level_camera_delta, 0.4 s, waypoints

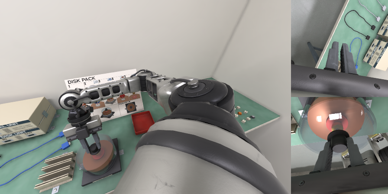R -210 407 170, 17 92 -35, 90 0 43, 29. L -483 199 -225, -42 88 23, -51 -44 74, 6. Base. Head -62 40. Camera 543, 0 64 77, 100 0 0

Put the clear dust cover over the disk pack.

R500513500500499500490 L500500500500500500502 B500500500 E501500
